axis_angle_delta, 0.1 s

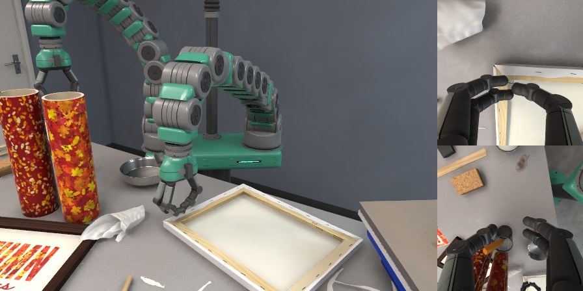R 369 -490 231, 0 0 -100, -58 82 0, 43, tips 0 -30 146, 12 29 147, -12 29 147. L 732 -120 41, 3 -1 -100, -63 78 -3, 0, tips 0 11 129, 12 -11 131, -12 -2 129. Camera 1424 -84 477, -93 7 -36, 8 100 1

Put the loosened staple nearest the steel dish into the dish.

right position: 0.0 0.0 0.0; thumb: 0.0 -0.1 0.0; index: 0.0 0.0 0.0; middle: 0.0 0.0 0.0
left position: -2.0 -0.9 1.1; rotation: -0.59 -0.81 0.00 3.6; thumb: 0.0 -0.2 -0.2; index: 0.0 0.3 -0.2; middle: 0.0 0.0 0.0
